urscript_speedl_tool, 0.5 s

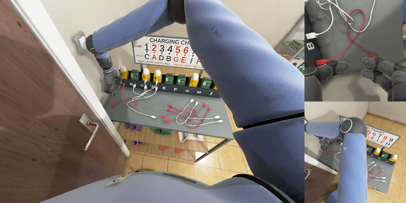R -270 614 590, 1 100 2, -42 2 -91, 28, tips 0 -26 159, 15 24 160, -15 25 160. Base. Camera 715, 0 79 62, 100 0 0

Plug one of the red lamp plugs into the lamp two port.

speedl(in_tool([0.000, 0.106, 0.063, -0.03, -0.03, -1.54]), a=5)
rq_move(209)
set_thumb([0.000, 0.000, 0.000])
set_index([0.000, 0.000, 0.000])
set_middle([0.000, 0.000, 0.000])
set_base([0.000, 0.000, 0.000])
